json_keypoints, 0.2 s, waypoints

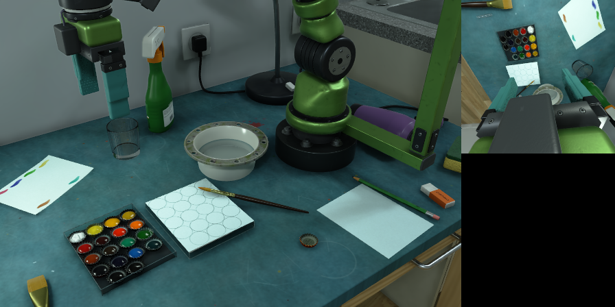R 421 -63 231, 0 0 -100, 0 -100 0, 94. Camera 654 544 525, -52 -66 -54, -78 62 -1
{"arm": {"points": [420.7, -63.3, 350.8, 420.7, -6.3, 230.8, 420.7, -120.3, 230.8]}}

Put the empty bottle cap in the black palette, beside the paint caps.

{}
